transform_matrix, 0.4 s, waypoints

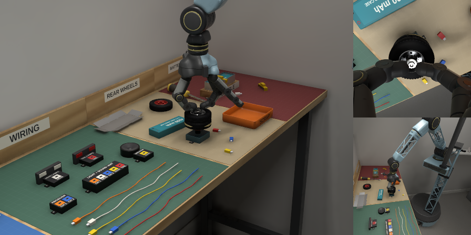R 286 650 101, 0 0 -100, 21 -98 0, 9, tips 0 -17 158, 30 124 157, 0 15 160, -30 123 159. Base. Camera -1209 875 712, 92 -10 -39, -11 -99 -2
matrix: 0.977 0.211 -0.001 0.286 0.211 -0.977 -0.005 0.650 -0.002 0.004 -1.000 0.101; gripper: 0.009; thumb: 0.000 -0.017 0.158; index: 0.030 0.124 0.157; middle: 0.000 0.015 0.160; ring: -0.030 0.123 0.159
base: 0.000 0.000 0.000

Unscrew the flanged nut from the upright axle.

matrix: 0.981 -0.194 0.002 0.286 -0.194 -0.981 -0.008 0.650 0.004 0.008 -1.000 0.100; gripper: 0.000; thumb: 0.000 -0.012 0.158; middle: 0.000 0.009 0.160; ring: -0.030 0.124 0.157
